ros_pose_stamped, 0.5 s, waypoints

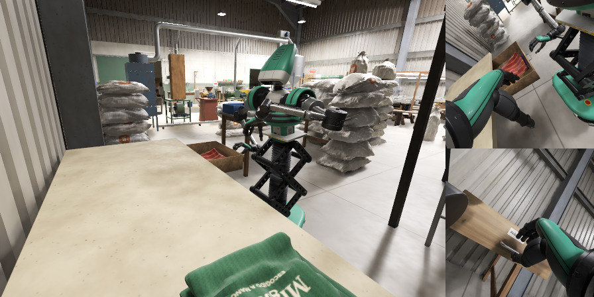R 208 -247 736, 89 0 -46, 46 1 89, 34, tips 15 22 125, 21 71 126, 4 71 125, -13 72 122, -28 74 109. L 334 138 962, -5 -3 -100, 1 100 -3, 96, tips 15 12 123, 21 -106 124, 4 -106 125, -13 -107 122, -28 -104 102. Base. Camera 1115 1138 1268, -47 -83 -29, -87 49 1
right_pose: {position: {x: 0.2083, y: -0.2472, z: 0.7365}, orientation: {x: 0.604, y: 0.606, z: 0.365, w: 0.367}}
right_gripper: {position: 0.0340}
right_thumb: {thumb_x: 0.0147, thumb_y: 0.0223, thumb_z: 0.1245}
right_index: {index_x: 0.0208, index_y: 0.0712, index_z: 0.1256}
right_middle: {middle_x: 0.0040, middle_y: 0.0714, middle_z: 0.1250}
right_ring: {ring_x: -0.0125, ring_y: 0.0722, ring_z: 0.1217}
right_little: {little_x: -0.0277, little_y: 0.0742, little_z: 0.1093}
left_pose: {position: {x: 0.3340, y: 0.1375, z: 0.9624}, orientation: {x: -0.003, y: -1.000, z: 0.013, w: 0.026}}
left_gripper: {position: 0.0960}
left_thumb: {thumb_x: 0.0153, thumb_y: 0.0122, thumb_z: 0.1230}
left_index: {index_x: 0.0213, index_y: -0.1058, index_z: 0.1242}
left_middle: {middle_x: 0.0038, middle_y: -0.1063, middle_z: 0.1255}
left_ring: {ring_x: -0.0127, ring_y: -0.1072, ring_z: 0.1216}
left_little: {little_x: -0.0279, little_y: -0.1045, little_z: 0.1020}
base: {forward: 0.0000, left: 0.0000, turn_left: 0.000}

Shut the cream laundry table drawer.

right_pose: {position: {x: 0.2087, y: -0.2588, z: 0.7365}, orientation: {x: 0.603, y: 0.606, z: 0.365, w: 0.369}}
right_gripper: {position: 0.0342}
right_thumb: {thumb_x: 0.0151, thumb_y: 0.0218, thumb_z: 0.1245}
right_index: {index_x: 0.0208, index_y: 0.0713, index_z: 0.1258}
right_middle: {middle_x: 0.0040, middle_y: 0.0717, middle_z: 0.1255}
right_little: {little_x: -0.0277, little_y: 0.0740, little_z: 0.1093}
left_pose: {position: {x: 0.3348, y: 0.1367, z: 0.9621}, orientation: {x: -0.003, y: -1.000, z: 0.013, w: 0.026}}
left_thumb: {thumb_x: 0.0153, thumb_y: 0.0127, thumb_z: 0.1236}
left_index: {index_x: 0.0212, index_y: -0.1057, index_z: 0.1248}
left_middle: {middle_x: 0.0038, middle_y: -0.1065, middle_z: 0.1254}
left_ring: {ring_x: -0.0126, ring_y: -0.1071, ring_z: 0.1216}
left_little: {little_x: -0.0278, little_y: -0.1047, little_z: 0.1025}
base: {forward: 0.0000, left: 0.0123, turn_left: 0.000}
